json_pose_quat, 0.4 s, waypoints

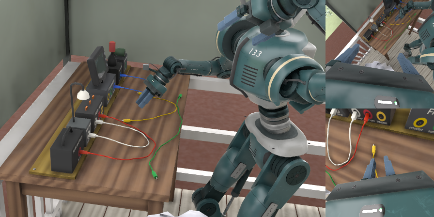R 400 -325 888, 64 10 -76, 14 -99 -1, 24. L 307 297 1401, 38 -63 -67, -91 -13 -39, 110. Base. Camera 812 1298 1747, -27 -85 -46, -96 26 7
{"right": {"position": [0.400, -0.325, 0.888], "rotation": [0.030, -0.936, -0.062, -0.344], "gripper": 0.024}, "left": {"position": [0.307, 0.297, 1.401], "rotation": [0.095, 0.643, -0.651, 0.392], "gripper": 0.110}, "base": [0.000, 0.000, 0.000]}

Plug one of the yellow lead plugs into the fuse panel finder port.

{"right": {"position": [0.408, -0.320, 0.885], "rotation": [0.026, -0.938, -0.060, -0.341], "gripper": 0.027}, "base": [0.000, 0.000, 0.001]}
